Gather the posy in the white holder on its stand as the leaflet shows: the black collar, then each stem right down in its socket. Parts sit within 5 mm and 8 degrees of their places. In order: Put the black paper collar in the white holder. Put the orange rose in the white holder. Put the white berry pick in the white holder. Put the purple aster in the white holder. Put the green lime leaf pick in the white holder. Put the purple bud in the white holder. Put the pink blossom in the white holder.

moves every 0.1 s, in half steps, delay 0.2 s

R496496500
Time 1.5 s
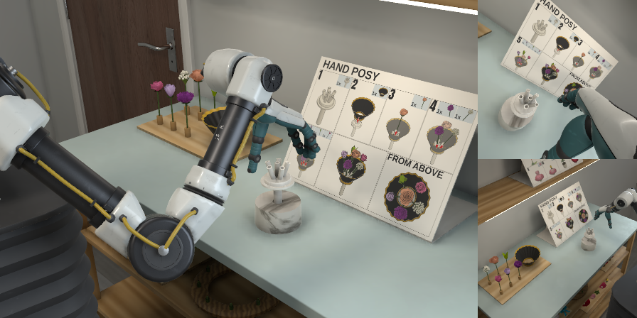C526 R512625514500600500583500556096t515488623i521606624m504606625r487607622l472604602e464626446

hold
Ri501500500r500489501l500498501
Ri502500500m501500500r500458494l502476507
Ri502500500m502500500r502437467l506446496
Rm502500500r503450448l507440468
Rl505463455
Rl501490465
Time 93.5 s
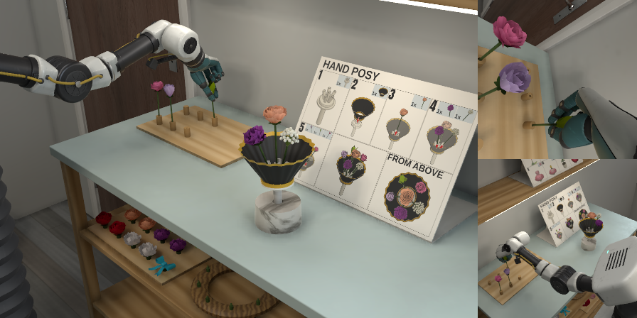C526 R473646662537593499504500600000t516538624i524554626m506553625r490540565l479539558e393607591

R496452500
R496464499l500500499
R496478500t499501499
hold
hold
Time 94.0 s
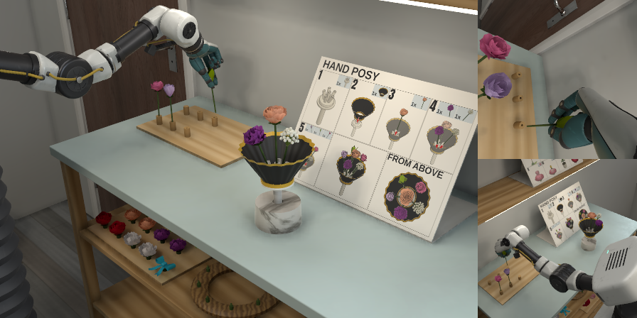C526 R473637662537593499504500600000t516538624i524554626m506553625r490540563l479539557e394605592

Rt500502500
R498496496
R501486488500502500500
R505474473498506500500
R510460448498512498500
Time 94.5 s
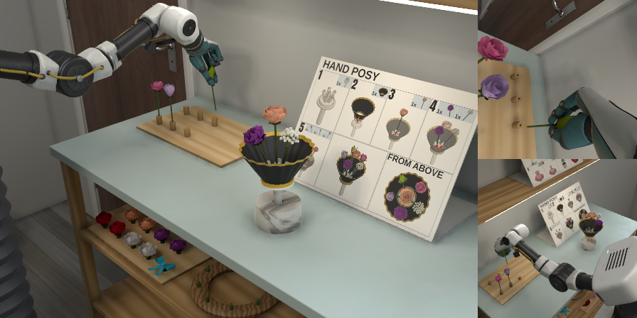C526 R473636662537593499504500600000t515538624i523553625m506553625r490540563l479539556e394604592

R515454424496518499500
R519450407496522499500
R522450405496524499500
R522452403494526499500
R522454403494528499500
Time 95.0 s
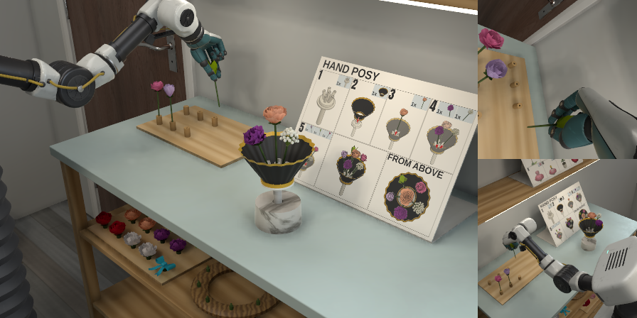C526 R477627647538592493515502599000t515538624i523553625m506553625r490540563l479539556e396609587

R524454402494530499500t499502499
R524454404492530499500
R526456404492532499500
R526454404492534499500i500498499
R528456404492534499500t500501500
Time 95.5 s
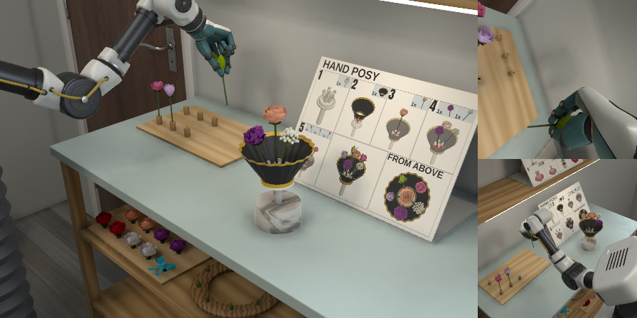C526 R484616622535591479539506592000t515538624i523553625m506553625r490540563l479539556e402612577

R530456404492534497500
R533460405490536497500i500499500
R534462403490536497500
R536466403490536497500t501502499
R538468403490536497500
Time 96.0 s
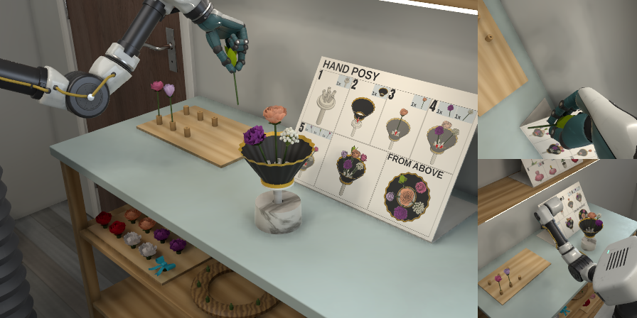C526 R492606597528589463565511576000t515538624i524552625m506553625r490540563l479539556e409608569

R541474404490536497500
R543480404490536497500t500501500
R548490403490536497500
R553502407492534497500
R552524415492530497500
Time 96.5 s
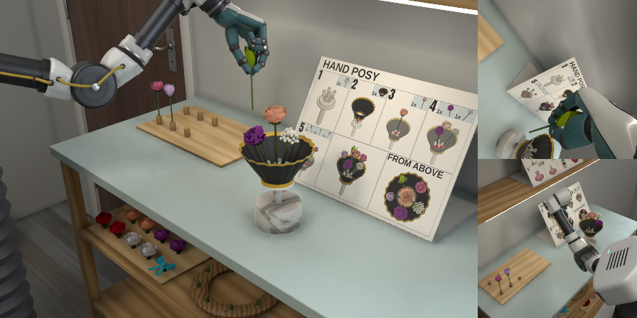C526 R501600574517585450583515553000t515539623i524553625m506553625r490540563l479539556e416600562

R549542425491528495500
R537554443491524495500
R522556465494518497500
R506544483496510499500
R497526490
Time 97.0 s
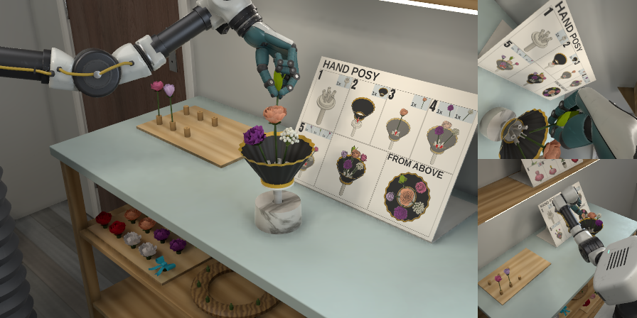C526 R515607550501580441596516524000t515539624i524553625m506553625r490540563l479539556e420592557

R494510497
hold
hold
R496496500
hold
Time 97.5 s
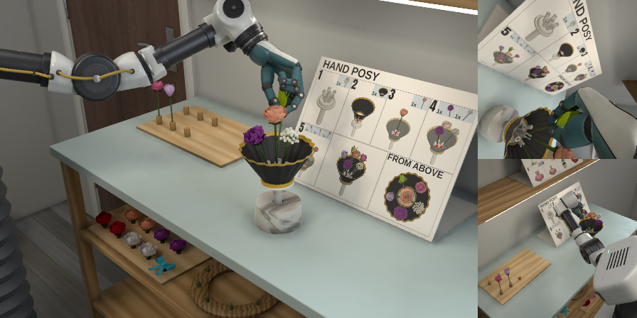C526 R516614547499579439597516519000t515539624i524553625m506553625r490540563l479539556e420594556

R496494499504500498500
R494494499507498495500
R494494497509498495500
R494494497511500495500
R494494499513500494500
R492496499513500494500i499498499
